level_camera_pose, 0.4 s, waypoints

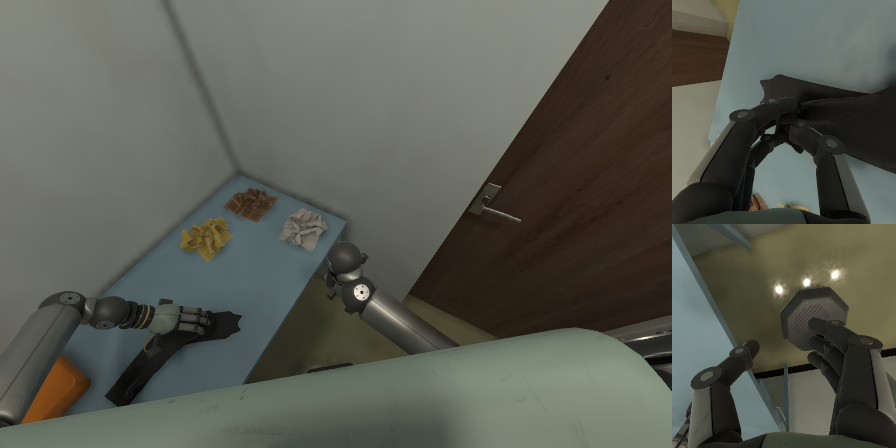R 20 714 251, 0 100 0, 79 0 -62, 57, tips 0 -38 145, 23 36 147, 0 36 147, -23 36 147. L -414 797 189, 59 81 8, -80 59 -11, 0, tips 0 5 145, 23 4 144, 0 -13 149, -23 0 145. Base. Head -9 54. Camera 1658, 0 81 58, 100 0 0
R505678313500600500579500438057t500500500i500500500m500500500r500500500 L396699297559581508420559489000t500500500i500500500m500500500r500500500 B500500500 E500500

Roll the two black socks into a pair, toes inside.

Ri500501500 L396700297559580508421560489000t500488494i500501500m500513495r500501499
